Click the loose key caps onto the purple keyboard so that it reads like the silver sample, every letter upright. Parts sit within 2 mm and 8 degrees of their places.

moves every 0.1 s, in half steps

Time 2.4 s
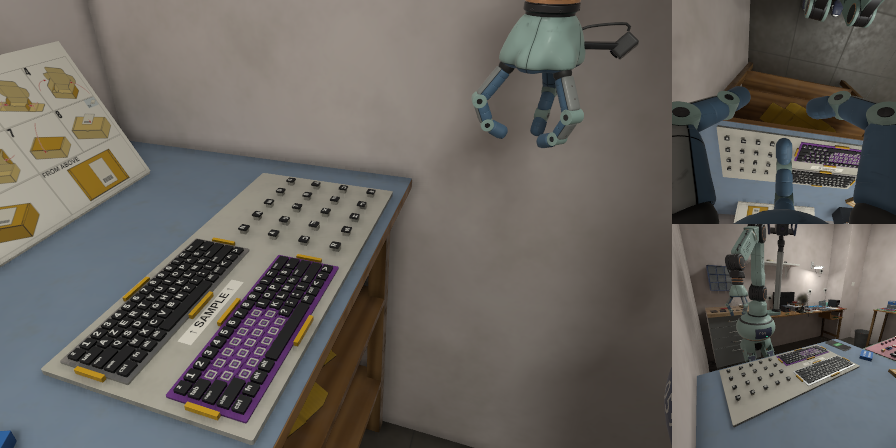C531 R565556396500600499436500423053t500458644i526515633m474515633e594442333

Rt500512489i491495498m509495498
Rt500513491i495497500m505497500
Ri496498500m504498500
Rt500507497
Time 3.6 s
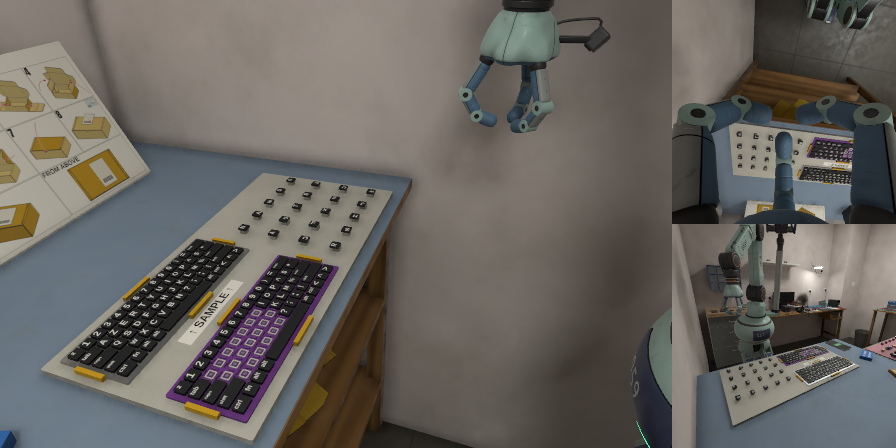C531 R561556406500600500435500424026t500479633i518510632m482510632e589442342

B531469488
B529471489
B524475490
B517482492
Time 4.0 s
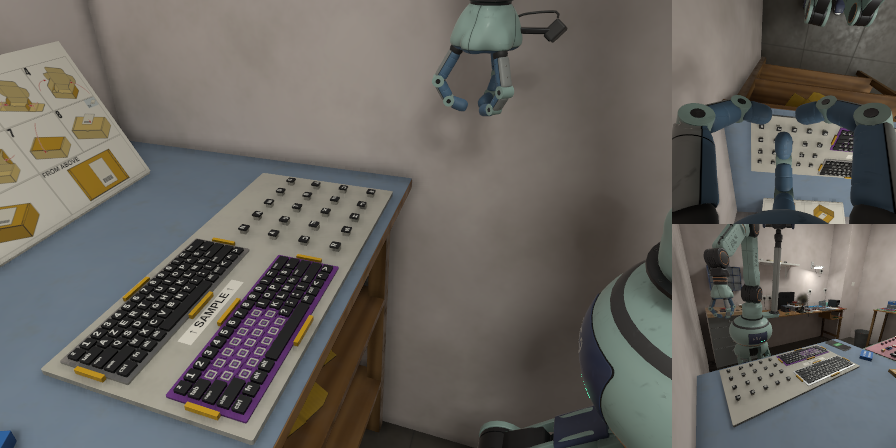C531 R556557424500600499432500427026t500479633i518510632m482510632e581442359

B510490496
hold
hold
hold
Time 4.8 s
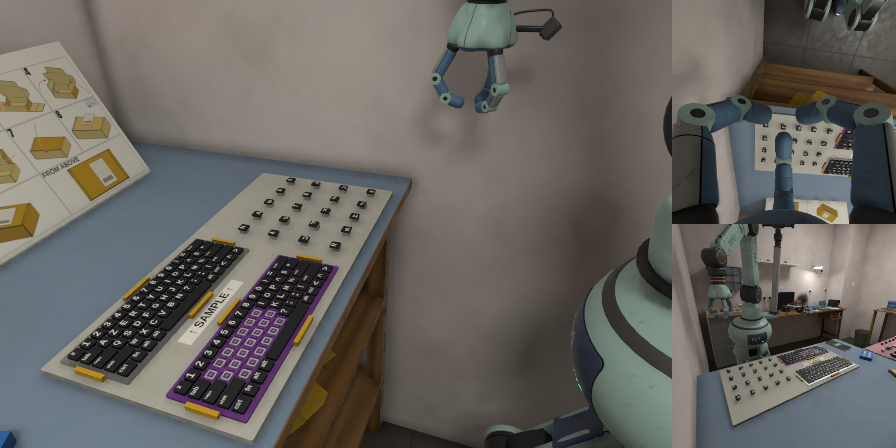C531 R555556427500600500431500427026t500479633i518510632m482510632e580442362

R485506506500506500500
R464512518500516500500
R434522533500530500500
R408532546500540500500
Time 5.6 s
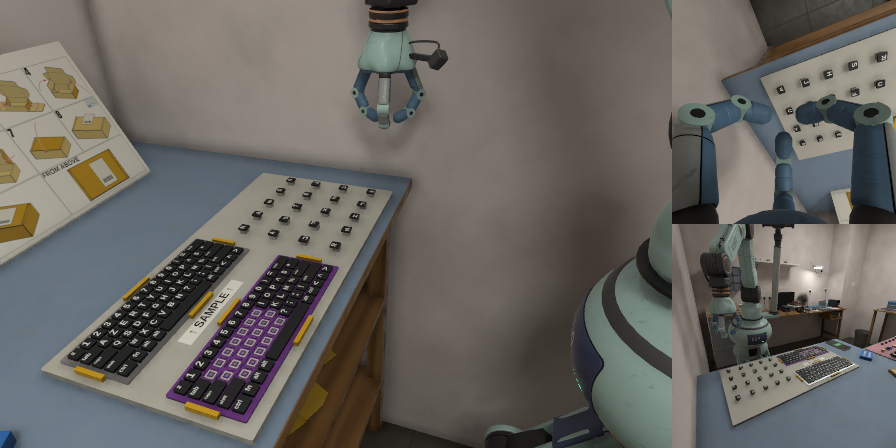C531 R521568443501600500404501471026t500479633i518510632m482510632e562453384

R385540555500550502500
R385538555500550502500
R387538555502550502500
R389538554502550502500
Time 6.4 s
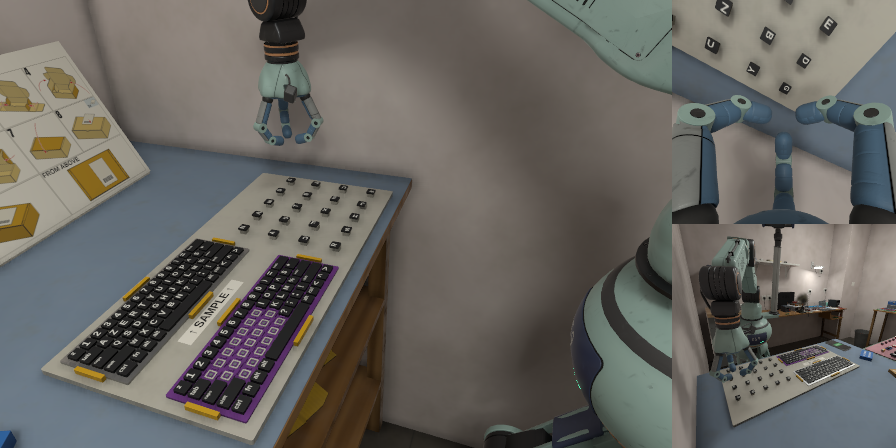C531 R480582463501600500406501533026t500479633i518510632m482510632e536487405

R483504510502508502500
hold
hold
R500500500
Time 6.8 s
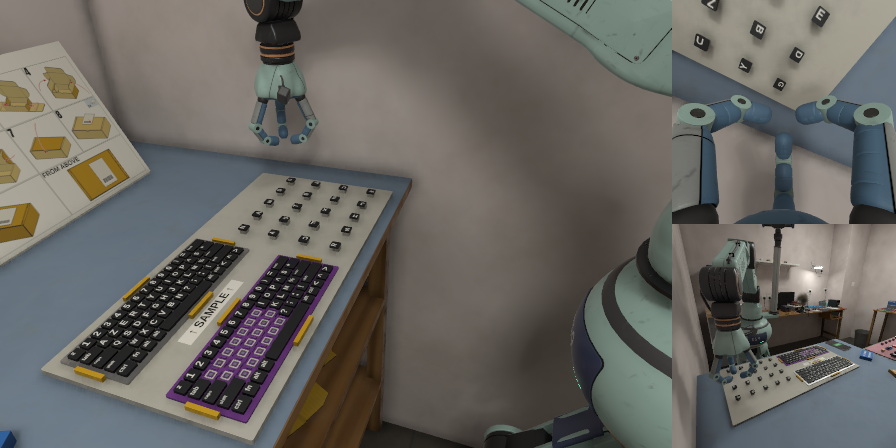C531 R478583464500600500406500535026t500479633i518510632m482510632e535490405

R500502500
R500514500
R502528500
R504542500
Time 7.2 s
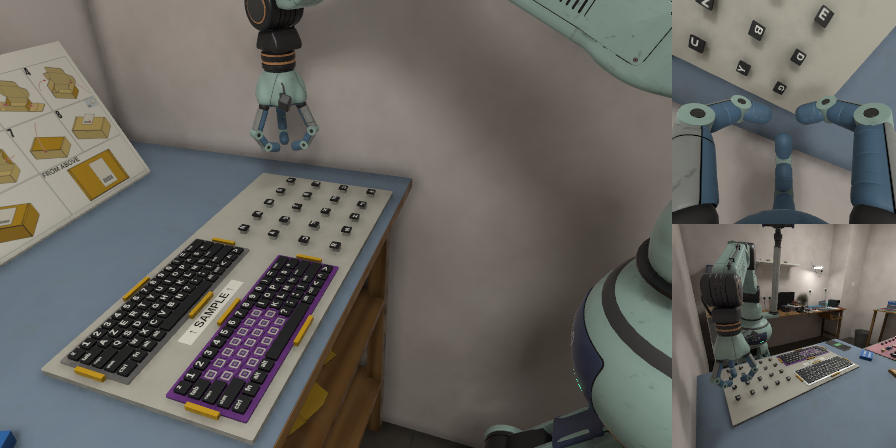C531 R479587464500600500406500535026t500479633i518510632m482510632e535491406

R504548500
R502552498
R502548498
R504544500
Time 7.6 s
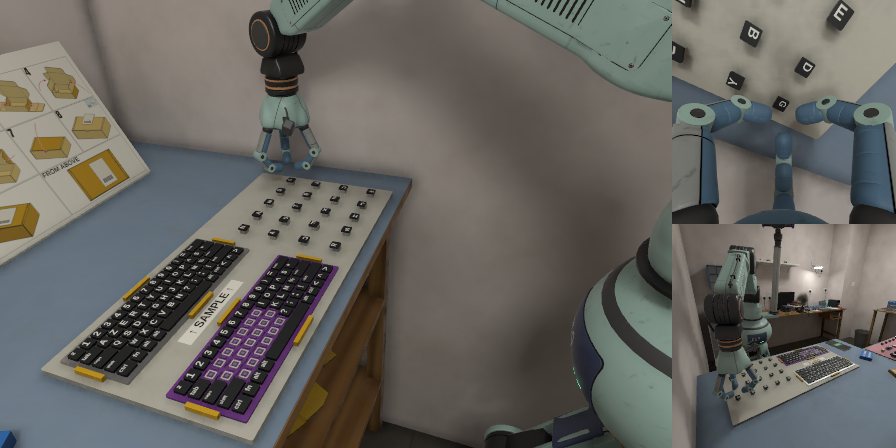C531 R479598464500600500406500535026t500479633i518510632m482510632e533495407

R502540500
R500528500
R500518500
hold
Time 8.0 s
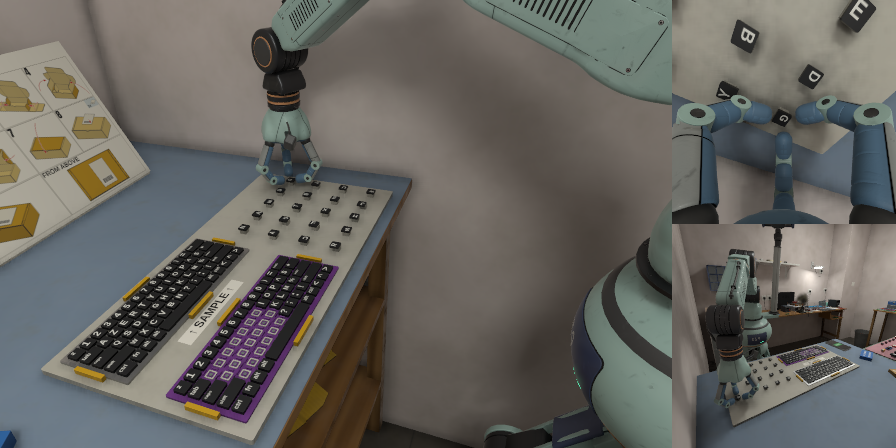C531 R479603464500600500406500535026t500479633i518510632m482510632e532499409

hold
hold
Rt500505500i496498500m504498500
R500500498
Rt500505500i496498500m504498500
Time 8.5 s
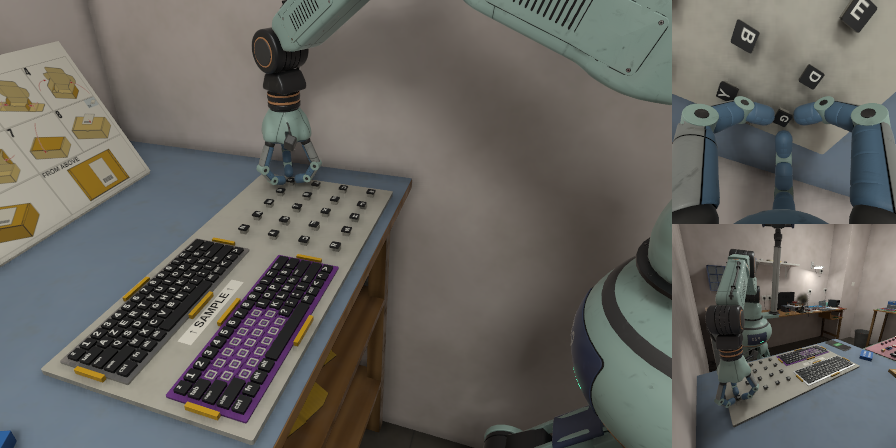C531 R480603464500600500406500535020t500482633i516509632m484509632e532499408

Rt500504500i496498500m504498500
Rt500504500i496498500m504498500
Rt500504500i496498500m504498500
Rt500500499i499500499m501500499
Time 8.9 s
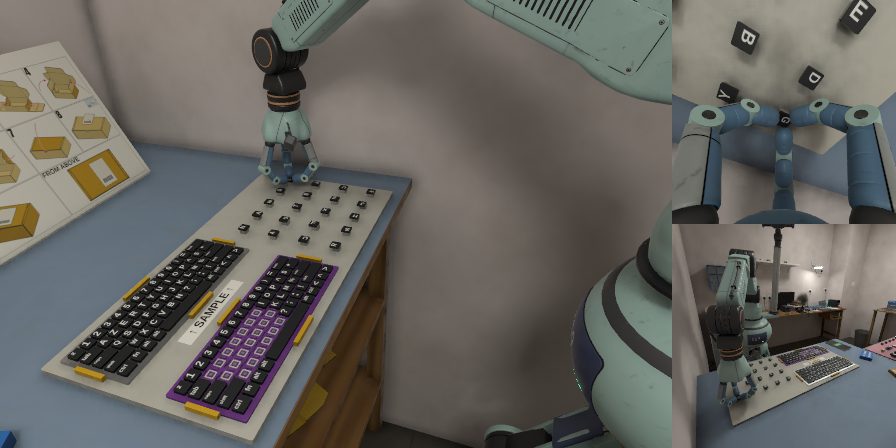C531 R479603463500600500406500535013t500486633i513507633m487507633e532498408

Rt500502498i496498497m504498497
Rt500502497i495497496m505497496
hold
Rt500503498i494497496m506497496
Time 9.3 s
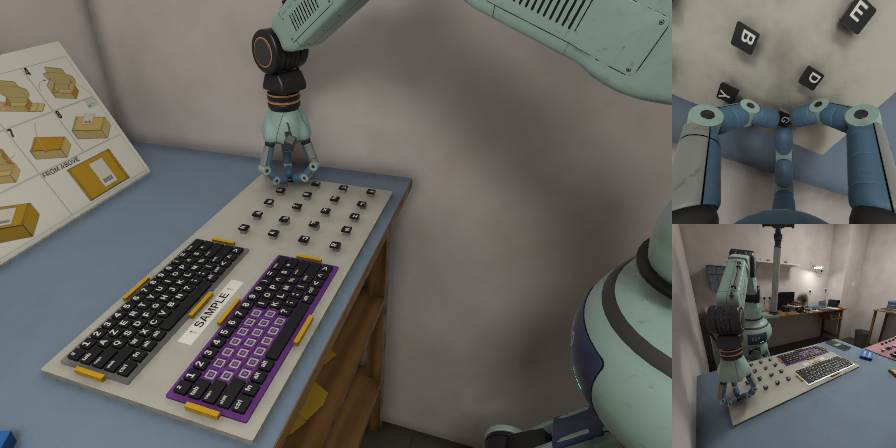C531 R479603463500600500406500535013t500486632i513507633m487507633e532499408

hold
hold
Ri493497496
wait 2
R500494500
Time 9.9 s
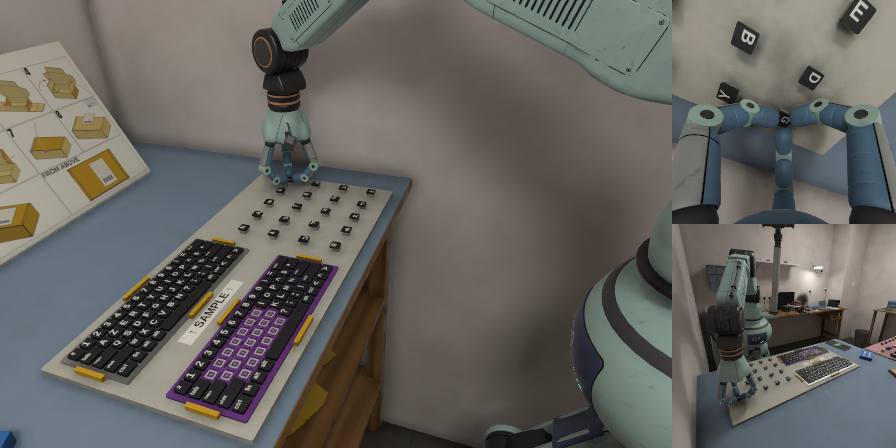C531 R479603463500600500406500535013t500486632i513507633m487507633e532499408

R500482500
R499478490
R499486472
R499494443
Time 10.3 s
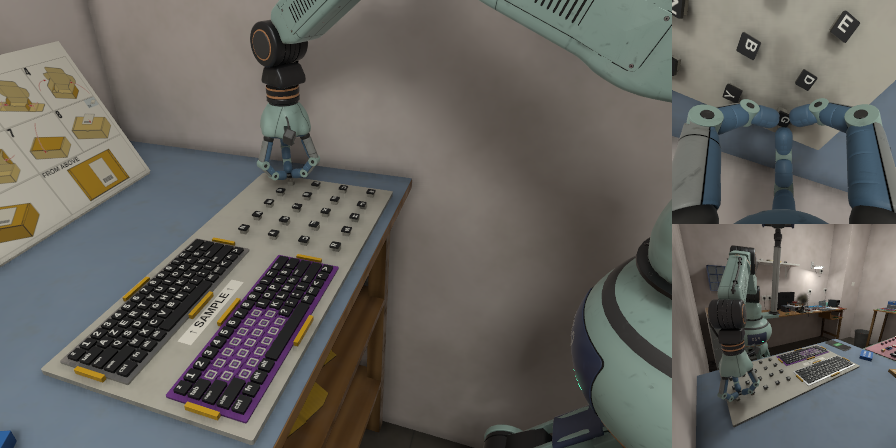C531 R479600461500600500406500535013t500486632i513507633m487507633e533495406

R496498409
R496498383
R497498369498498500500
R497500369
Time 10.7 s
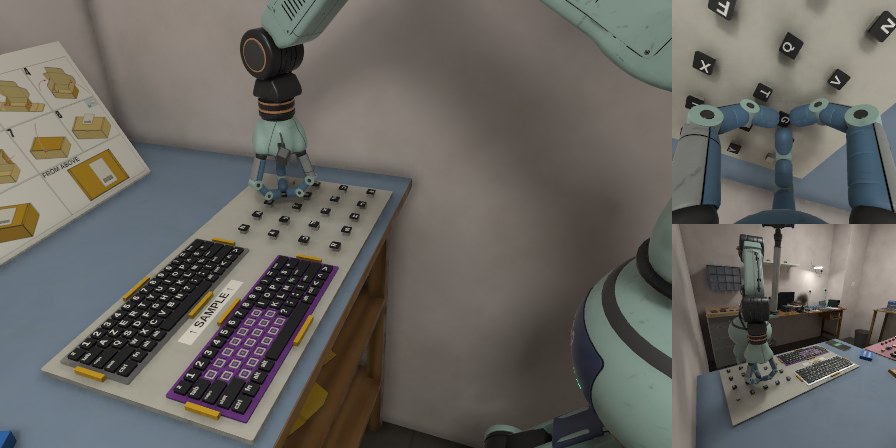C531 R479599441500600501406499535013t500486632i513507633m487507633e532483395

R495500367
R495500367
R497500369
R495500367
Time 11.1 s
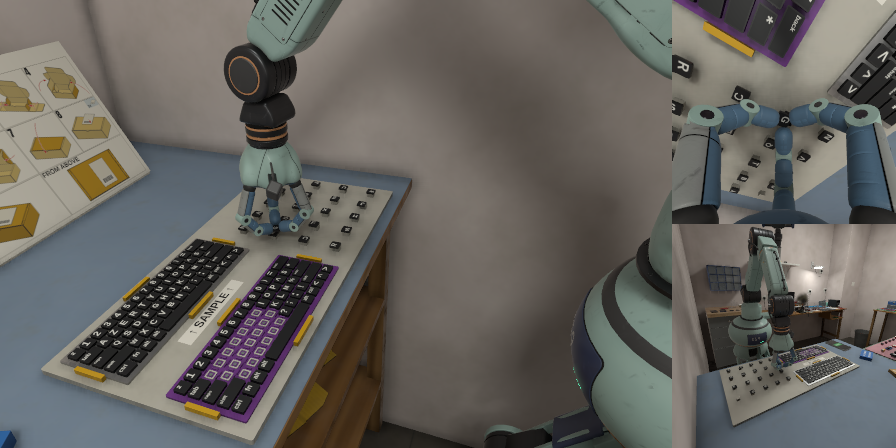C531 R478599412500600500406500534013t500486632i513507633m487507633e531474381

R495500367498498500500
R497500369
R495500367
R496500377
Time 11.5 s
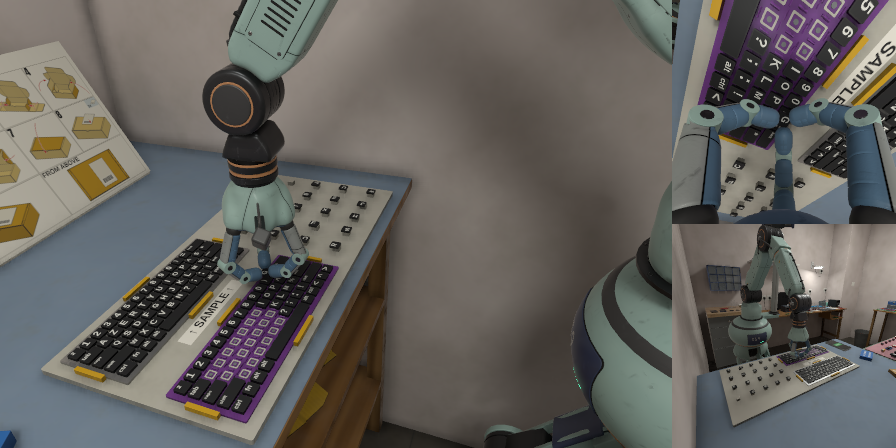C531 R477599379500600500406500533013t500486632i513507633m487507633e531469367

R497500391
R498500413
R499500441t500502499i493497494m507497495
R499506472
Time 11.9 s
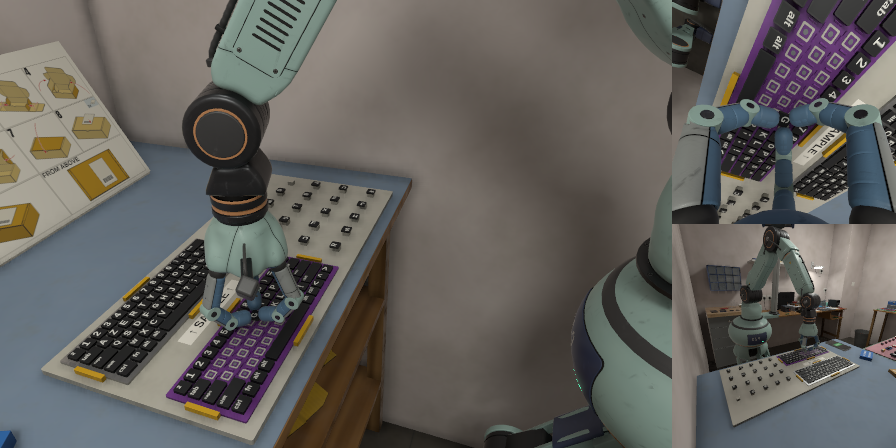C531 R477599361500600500406500533013t500486632i513507633m487507633e530468358

R499514490
R498516498
hold
R500502502500498500500
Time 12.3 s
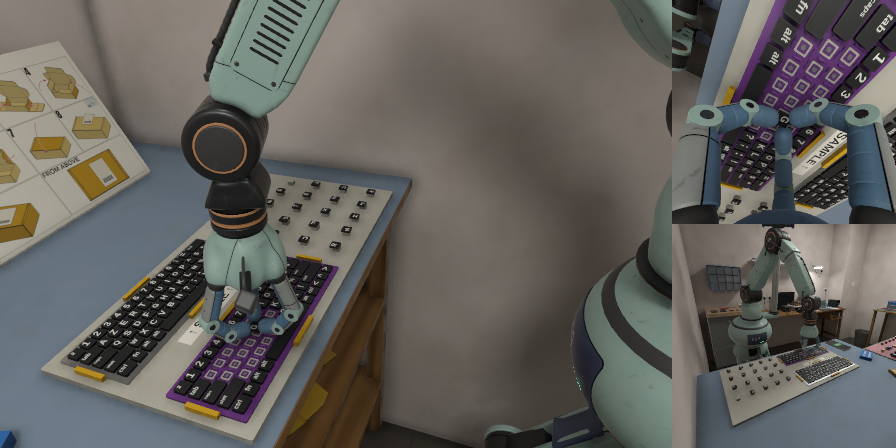C531 R476602359500600500406500533013t500486632i513507632m487507632e529470358

hold
hold
R500504500500498500500
R500508502500494500500
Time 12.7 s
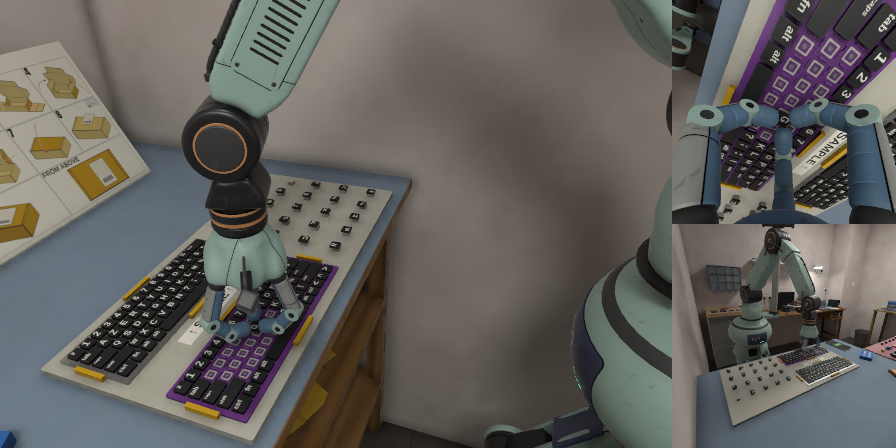C531 R476602359500600500405500532013t500486632i513507632m487507632e529470358

R500506502
hold
Rt500503499i493498496m507498496
hold
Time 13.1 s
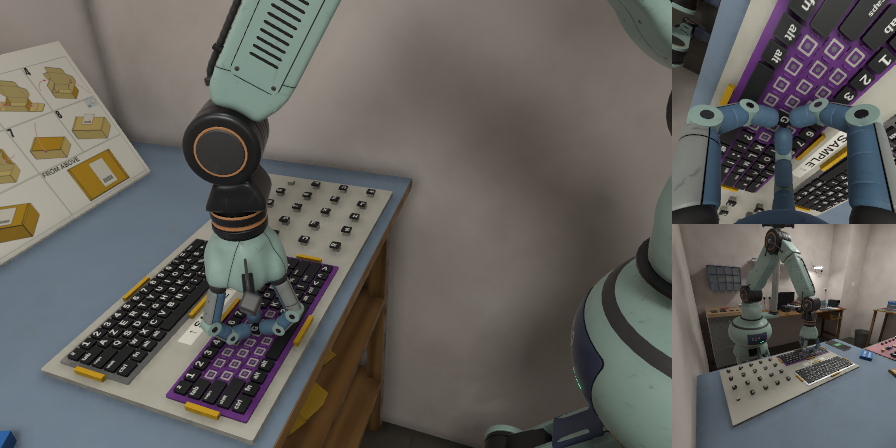C531 R476603359500600500405500530013t500486633i513507632m487507632e528470358

Rt500502499i495498497m505498497
Rt500501499i498499499m502499499
Rt500499500i501500500m499500500
Rt500496500i503502500m497502500
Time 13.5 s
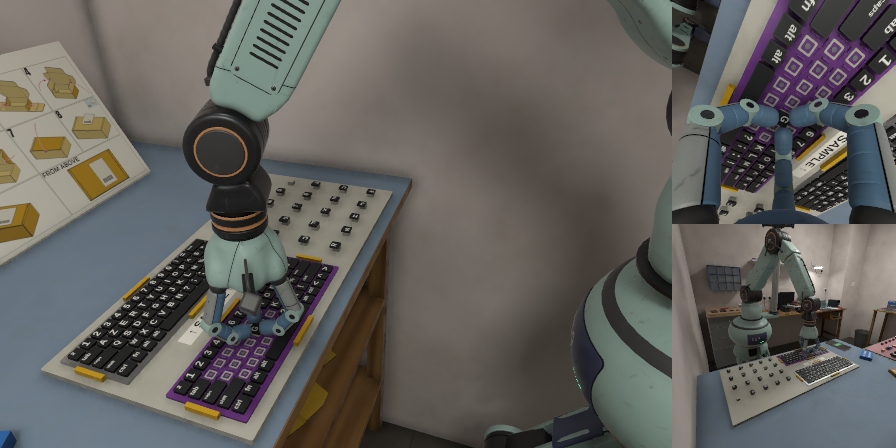C531 R476603359500600500405500530013t500485633i513507632m487507632e528470358

Rt500494500i505503500m495503500
hold
Rt500497500
Ri501501501m499501501
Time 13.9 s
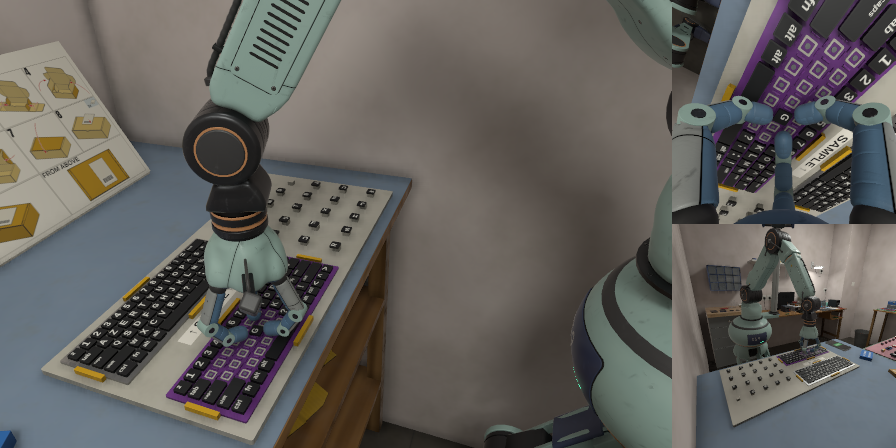C531 R476603359500600500405500530025t500479633i518510633m482510633e528470358

hold
Rm499501500
Ri500501500
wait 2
R500496500
R502492500500500498500
R509490507507500493500
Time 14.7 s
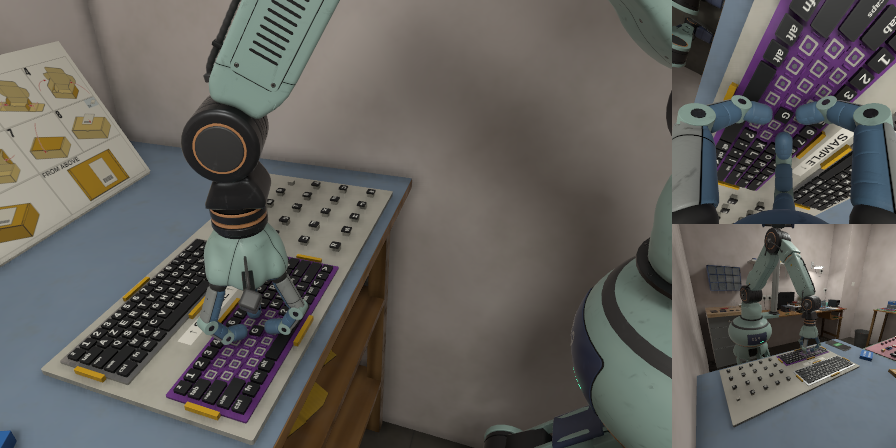C531 R477602360501600501405501530026t500479633i518511633m481510632e528470358

R515492512512500487500
R516496514514500485500
R516500514514500485500
R511516509509500491500
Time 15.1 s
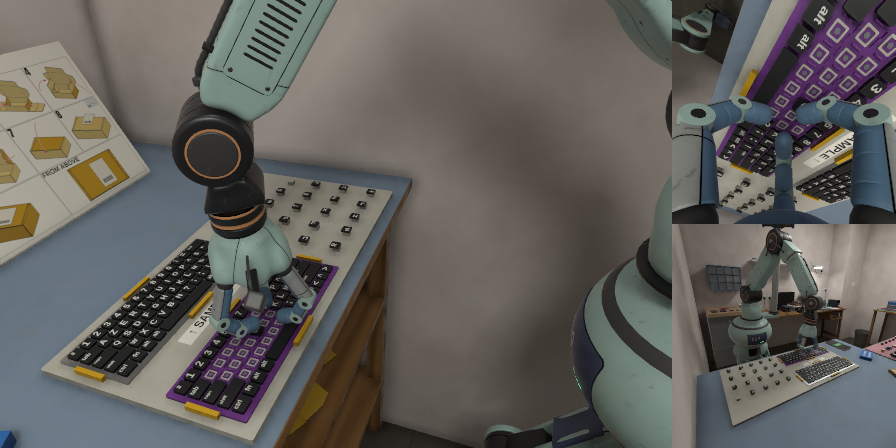C531 R480601363510599509405507530026t500479633i518511633m481510632e528471357

R504528502
R500522500
Ri502501503
Ri503502505
Ri504502506
R504508502
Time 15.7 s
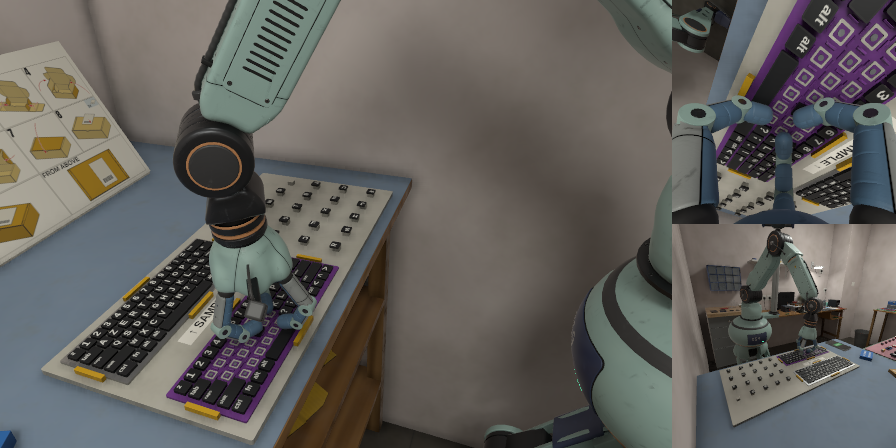C531 R480604363511599510405507530024t500479632i516509629m481510632e526472357

R504492502i505503507
R504476504500502498500i505503507
R504470519498508504500i504503505
R506474539495518509500i500500499
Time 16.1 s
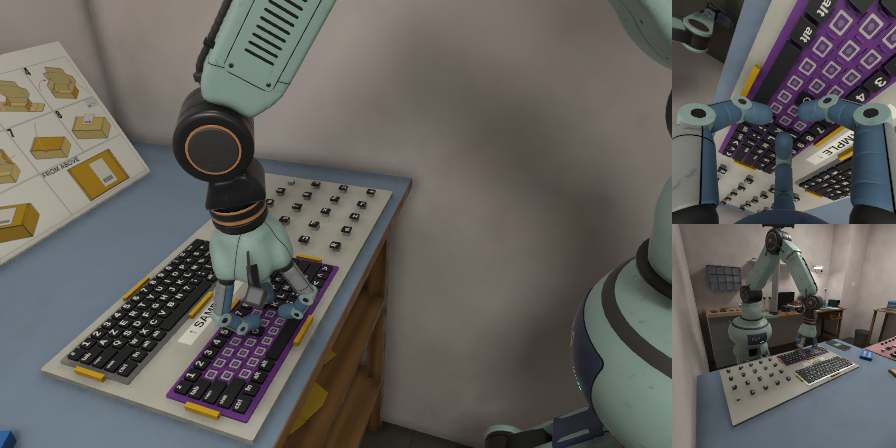C531 R481599365510599509406507533028t500479633i521512636m481510632e529469358

R510486572495534511500i498499497
R513494600493548511500
R515498616493554511500
R516500623493558511500
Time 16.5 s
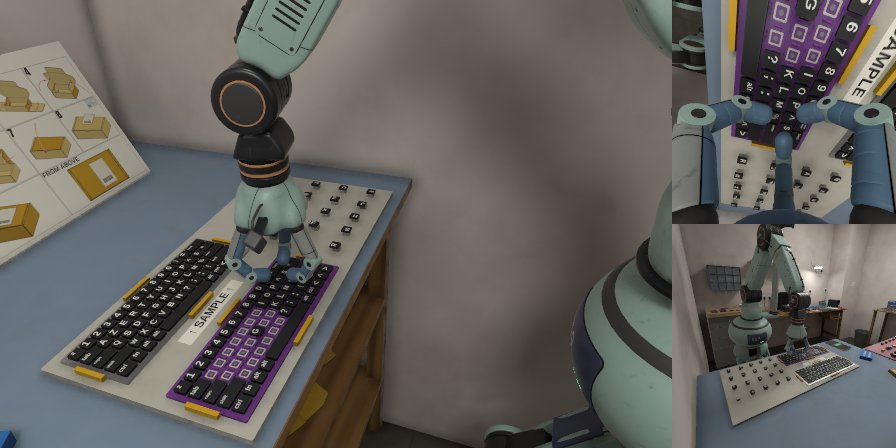C531 R483598384503600502421501561027t500479633i519511633m481510632e534467369

R516500623497558508500
R516500625500560502500
R514500620502558500500
R514500620502558500500
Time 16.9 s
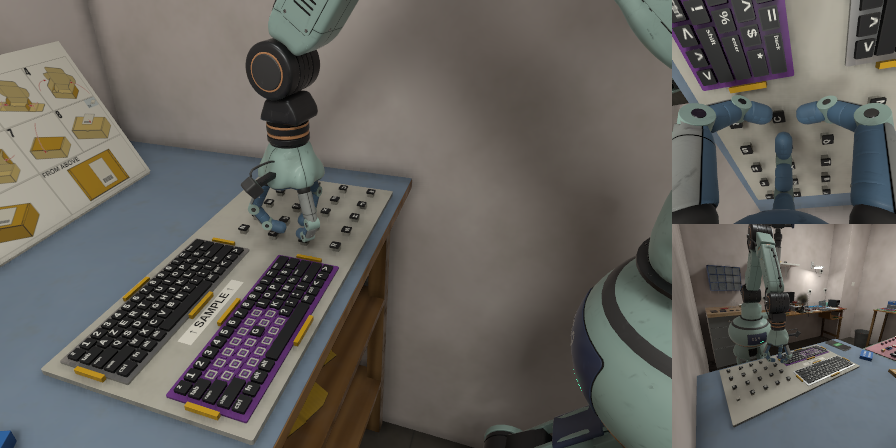C531 R487598411500600499455501590027t500479633i519511633m481510632e536470382

R514500620502558500500
R514500624500560500500
R514500622500558500500
R516502621502558500500
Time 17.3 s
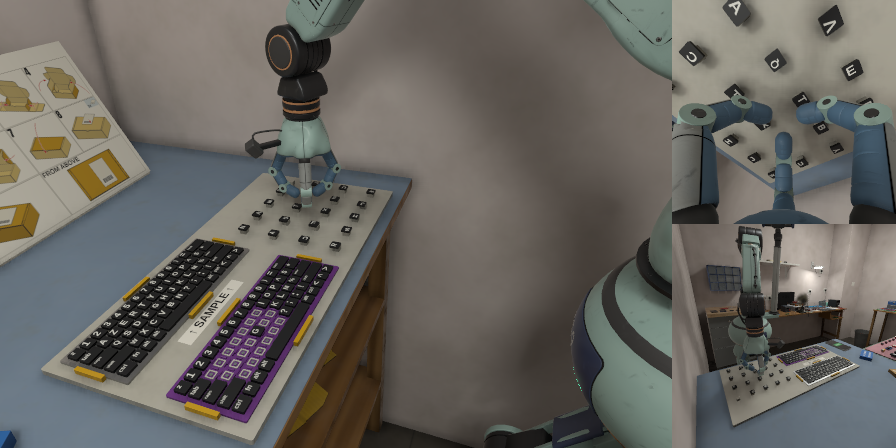C531 R490597437500600499498501600027t500479633i519511633m481510632e537476395

R514502608502552500500
R510500590502544500500
R509504565502532500500
R506512539502518500500
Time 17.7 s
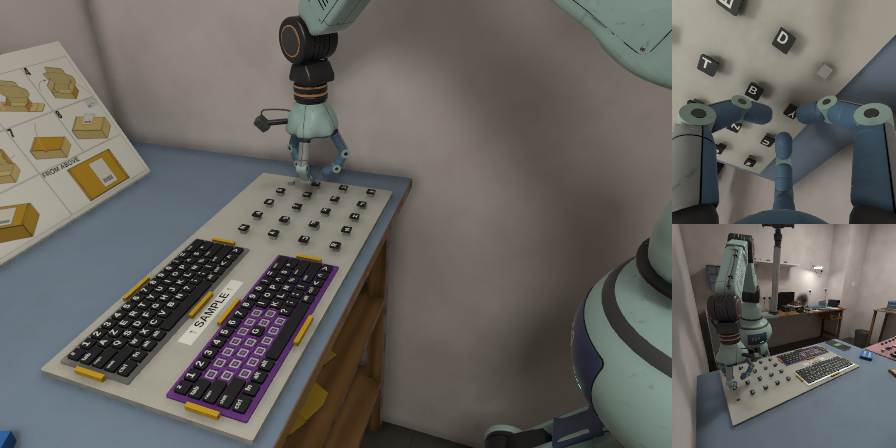C531 R492598457500600499531501595027t500479633i519511633m481510632e539484404

R502518518502508500500
R500522504
R500514500500500500500
R500506498
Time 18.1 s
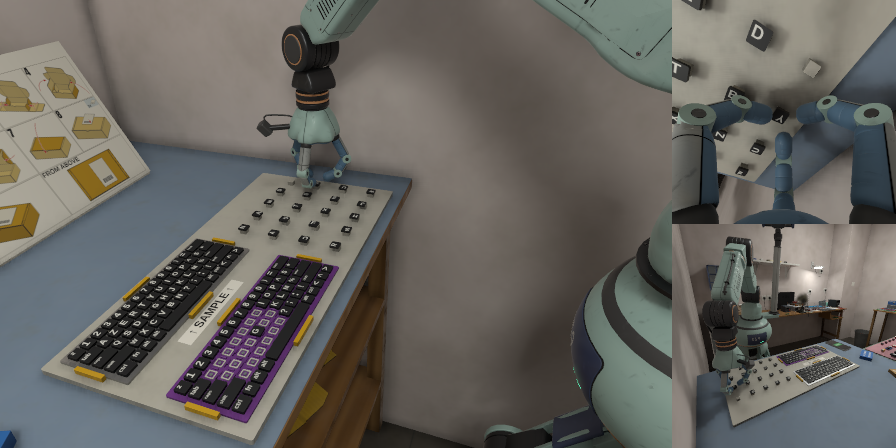C531 R493602459500600500535500594027t500479633i519511633m481510632e538487406

hold
hold
R500504498
R500508498
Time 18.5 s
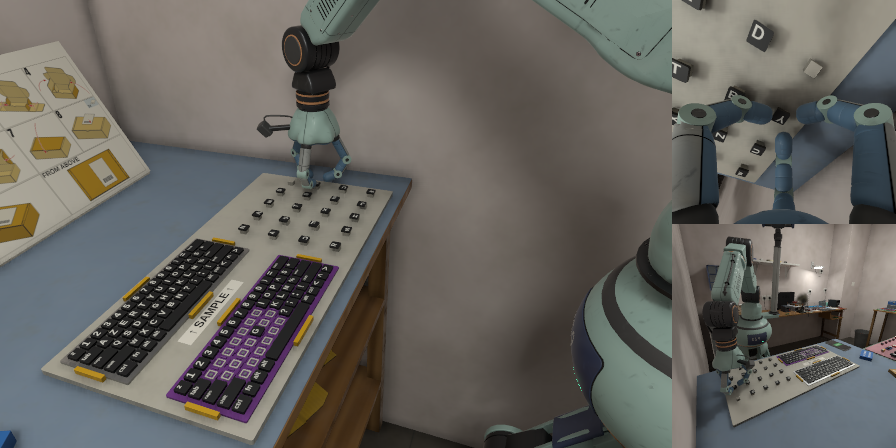C531 R493602459500600500535500594027t500479633i519511633m481510632e538487406

R500506498
hold
hold
Rt500505500i495497500m504498500
hold
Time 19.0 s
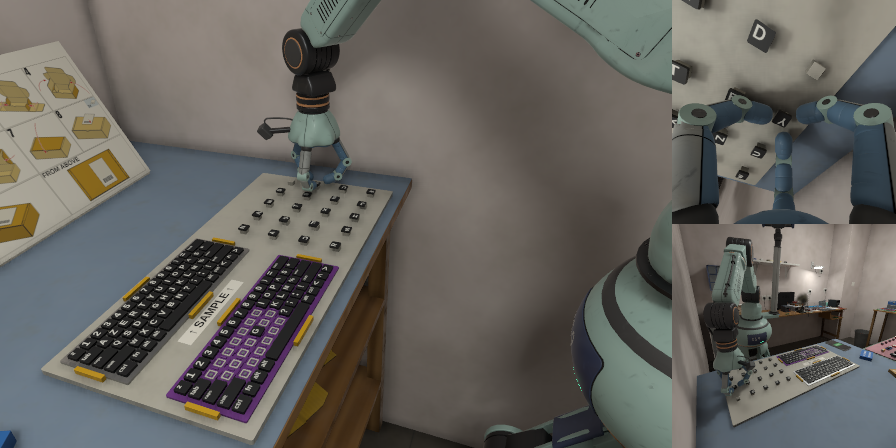C531 R493603459500600500535500594025t500480633i518510633m482510632e538488406

Ri495497500m504498500
Rt500504500i495497500m504498500
Rt500504500i495497500m504498500
Rt500504499i495497499m504498500
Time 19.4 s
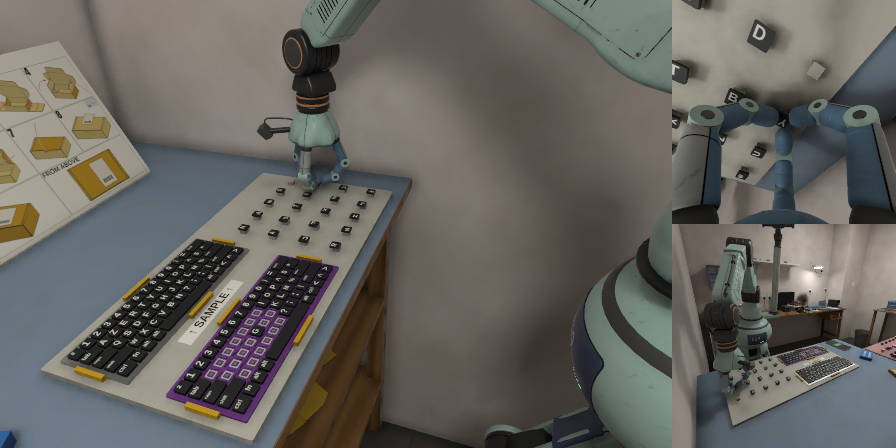C531 R493603459500600500535500594013t500486633i512507633m487508633e538487406

Rt500500499i498499498m501499499
Rt500502498i496497496m504498497
Rt500503497i495497495m505497496
Rt500503498i495498497
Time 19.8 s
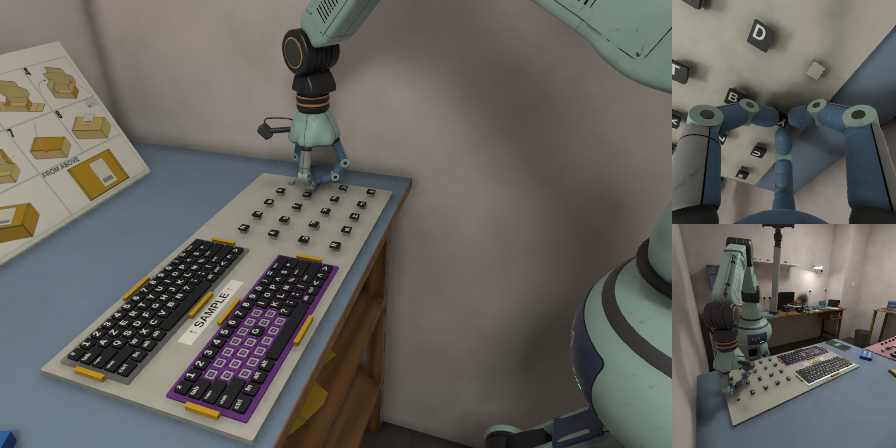C531 R493603459500600500535500594013t500485633i512506633m487507633e538487406

hold
hold
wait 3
R500490500
R500480498500498500500
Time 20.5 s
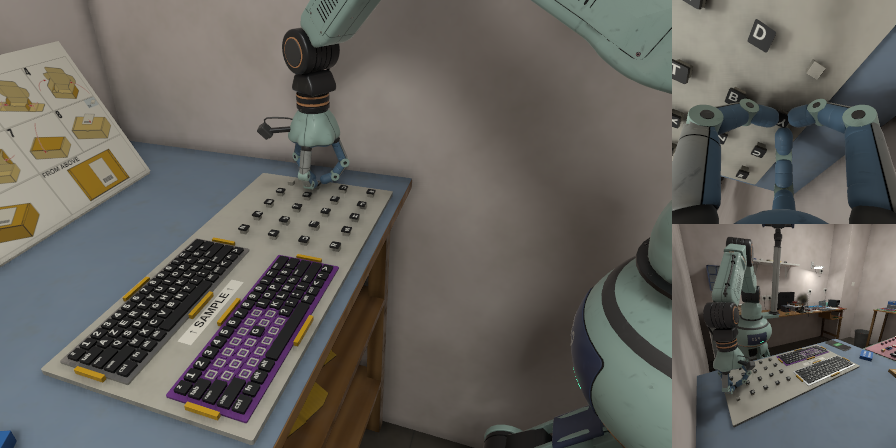C531 R493602459500600500535500594013t500485633i512506633m487507633e538487406

R498480486500488500500
R493490471500472500500
R488496446500450500500
R485500424500428498500i494498496
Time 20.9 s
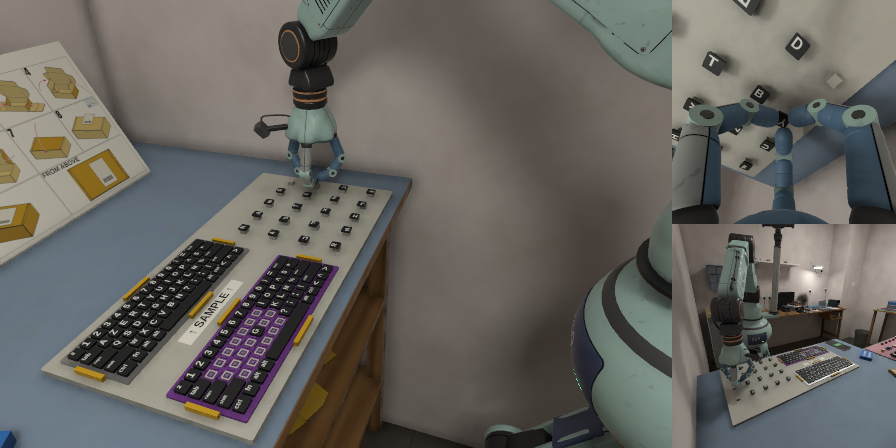C531 R491599452500600500514500599013t500485633i512506633m487507633e538483402

R482500409500414500500
R483500407500412500500t500504498i493497496m506497496
R481498405500410500500m506496496
R481500405500410500500
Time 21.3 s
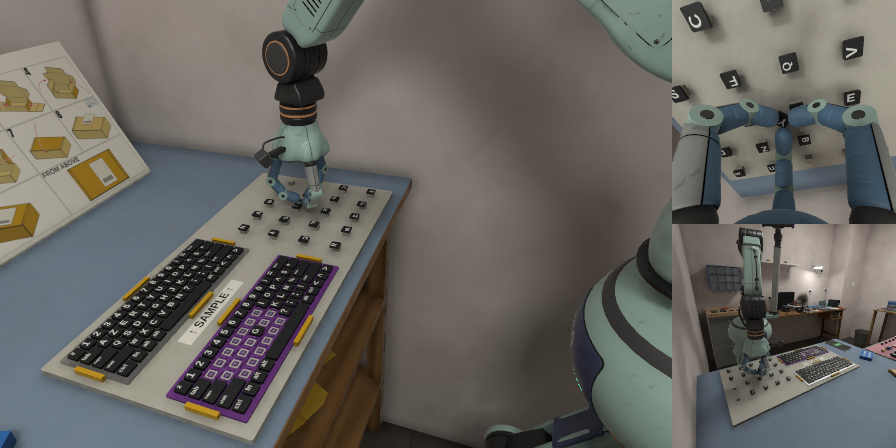C531 R487599432500600500450500587013t500485633i512506633m487507633e536476392

R481500407500412500500t500504497i493497495
R481500407500412500500
R481500407498410498500
R481500407498410498500
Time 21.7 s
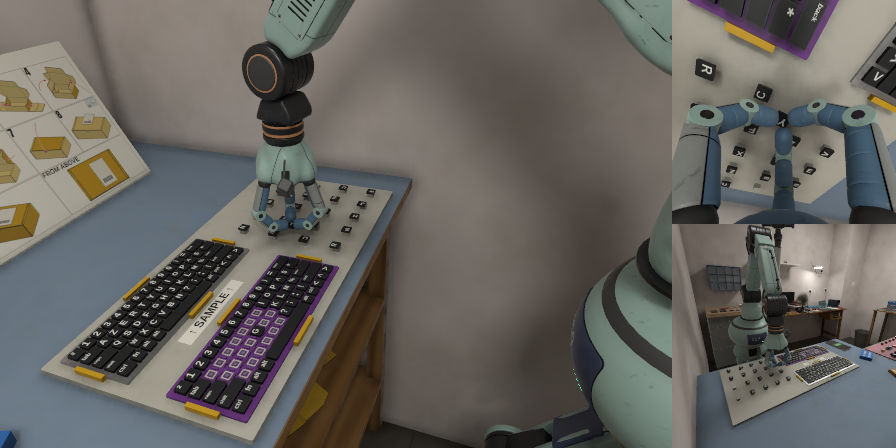C531 R483599412500600500406500535013t500485633i512506633m487507633e534472382

R481500407500412500500
R483500405500412500500
R483500405498410500500
R481500407498410500500
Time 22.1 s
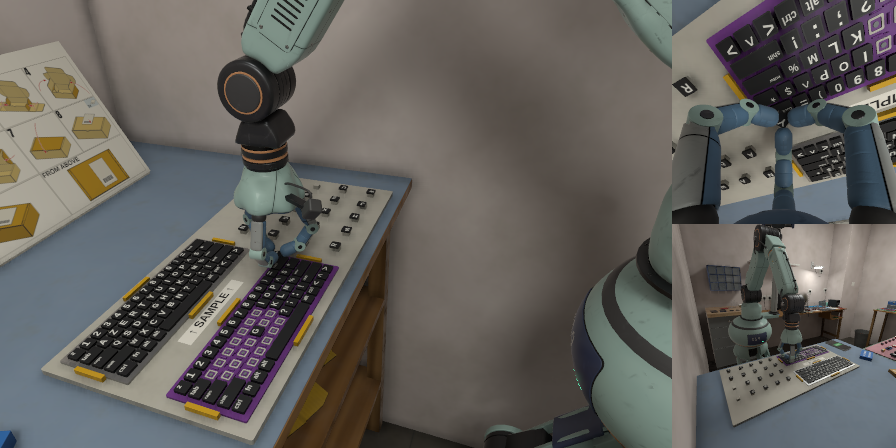C531 R479599391500600500405500469013t500485633i512506633m487507633e532470373

R481500405500410500500
R483500405500412500500
R484500416498420500500
R484500428498430500500
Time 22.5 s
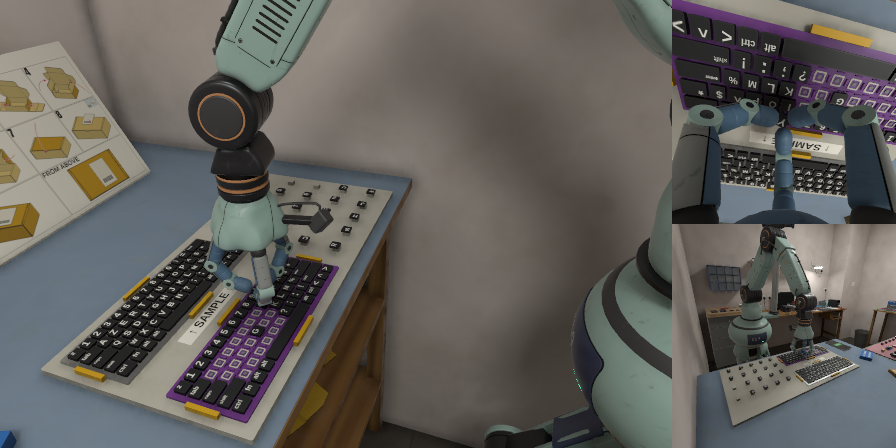C531 R475599371500600500443501418013t500485633i512506633m487507633e530469363

R488500448500450500500
R494502467500470500500
R498510486498486500500t500503498i494498496m506497496
R500518496i495499497m505497497
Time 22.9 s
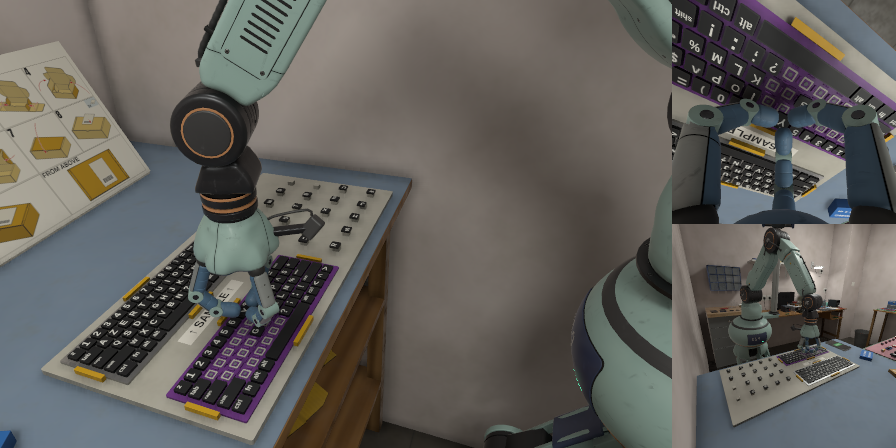C531 R474600363500600500467500406013t500485633i512506633m487507633e528470360

R500516502
hold
R500500500
hold
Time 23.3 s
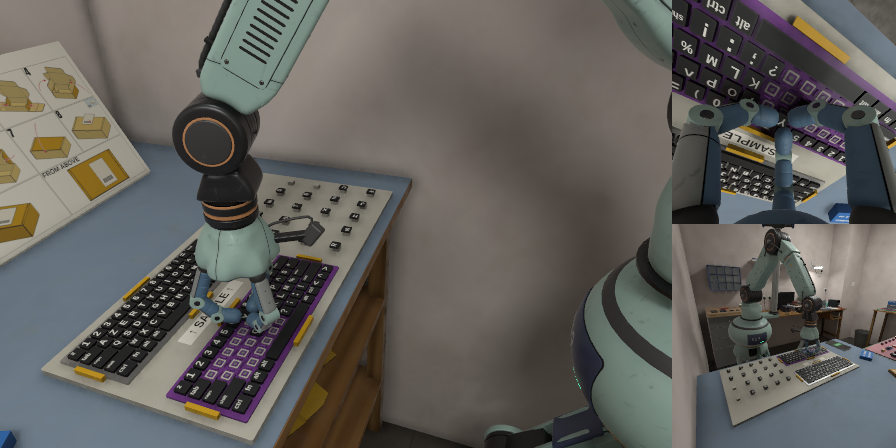C531 R474602364500600500467500406013t500485633i512506633m487507633e527471360

R500500500500498502500
R500504500500494502500m505497496
R502506498500490500500i494498496m506497496
R500504498500490500500
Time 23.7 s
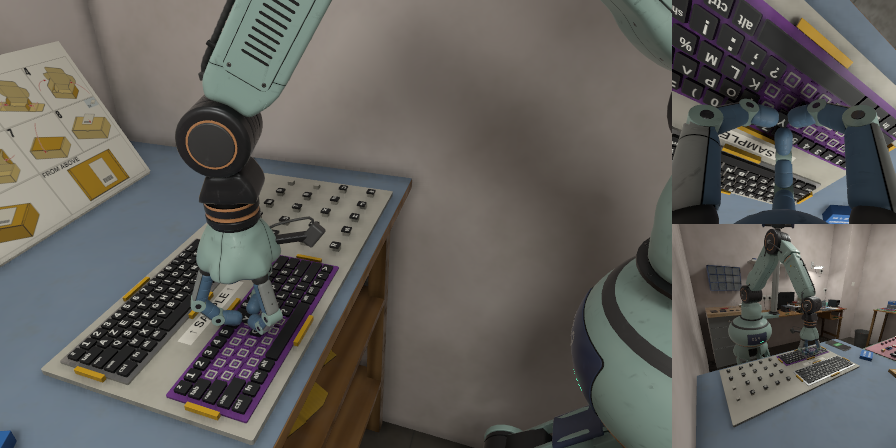C531 R474603363500600500472500404013t500485633i512506633m487507633e527472360

R500502498500496500500
R500500500
hold
hold
R498500500
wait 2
Rt500502499i495499497m504497497
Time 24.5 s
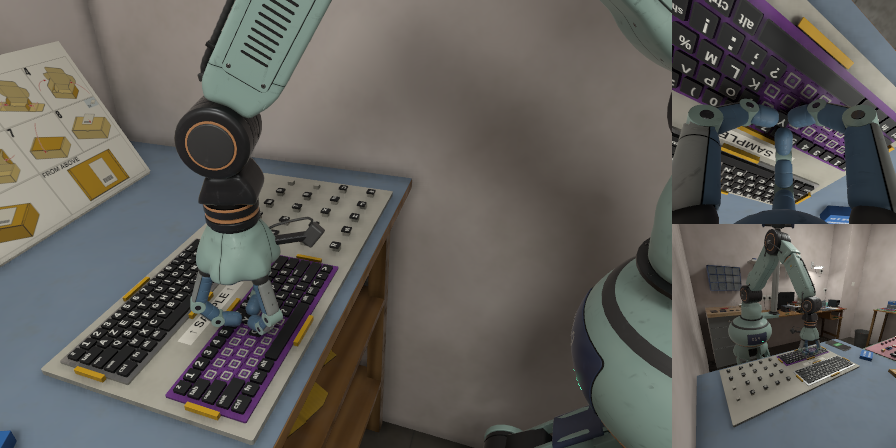C531 R474603363500600500473500404013t500485633i512506633m487507633e527472360

Rt500501499i498500499m502499499
Rt500499500i501501500m499501500
Rt500497500i503502500m497502500
Rt500494500i505503500m495503500
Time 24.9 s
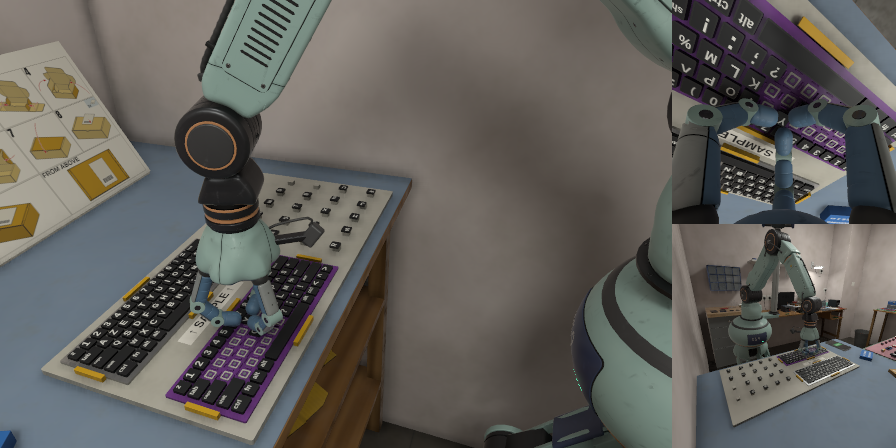C531 R474603363500600500473500404015t500484633i512507633m486508632e527472360

Ri506503500
hold
hold
hold
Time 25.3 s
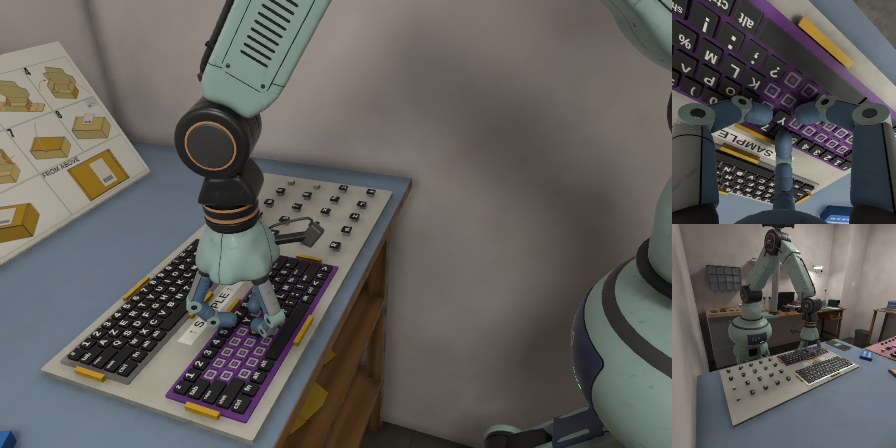C531 R474603363500600500473500404025t500479633i518510633m482510633e527472360

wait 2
R500496502
R500490502502500498500
R508490503503500490500
R517492506504500484500
